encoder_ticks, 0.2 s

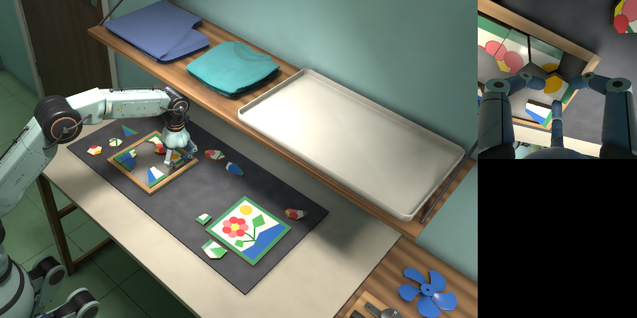R joints 15 28 65 4 74 80, 587 -144 43, 0 1 -100, -11 -99 -1, 40, tips 0 -29 133, 25 13 133, -24 13 132. Torso joints 13. Base. Camera -208 -1017 1178, 58 44 -69, 66 -75 7
2222,2362,2785,2097,2894,2961,40,0,-29,133,25,13,133,-24,13,132,13,0,0,2048

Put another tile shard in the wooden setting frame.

2223,2361,2791,2097,2888,2971,25,0,-26,132,15,9,128,-15,12,129,13,0,0,2048
